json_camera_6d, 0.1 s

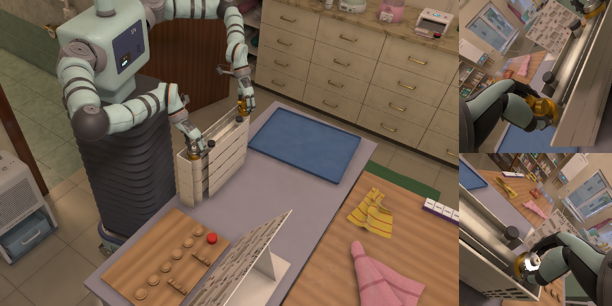R -118 -13 1262, -4 72 69, 76 47 -45, 34, tips 13 16 104, 20 63 105, 6 64 105. L 60 -176 1441, -3 72 69, -51 -61 61, 34, tips 18 -16 104, 20 -63 105, 4 -61 104. Base. Camera 1968, 4 -72 -69
{"right": {"position": [-0.118, -0.013, 1.262], "rotation": [0.651, -0.505, 0.567, 0.758, 0.472, -0.450], "gripper": 0.034, "thumb": [0.013, 0.016, 0.104], "index": [0.020, 0.063, 0.105], "middle": [0.006, 0.064, 0.105]}, "left": {"position": [0.060, -0.176, 1.441], "rotation": [-0.862, 0.328, -0.387, -0.506, -0.608, 0.612], "gripper": 0.034, "thumb": [0.018, -0.016, 0.104], "index": [0.020, -0.063, 0.105], "middle": [0.004, -0.061, 0.104]}, "base": [0.000, 0.000, 0.000]}

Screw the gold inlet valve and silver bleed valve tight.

{"right": {"position": [-0.118, -0.013, 1.262], "rotation": [0.651, -0.505, 0.567, 0.758, 0.472, -0.450], "gripper": 0.020, "thumb": [0.013, 0.021, 0.103], "index": [0.019, 0.060, 0.104], "middle": [0.006, 0.059, 0.104]}, "left": {"position": [0.060, -0.176, 1.441], "rotation": [-0.865, 0.325, -0.383, -0.501, -0.610, 0.614], "gripper": 0.039, "thumb": [0.018, -0.013, 0.105], "index": [0.020, -0.066, 0.105], "middle": [0.004, -0.064, 0.105]}, "base": [0.000, 0.000, 0.000]}
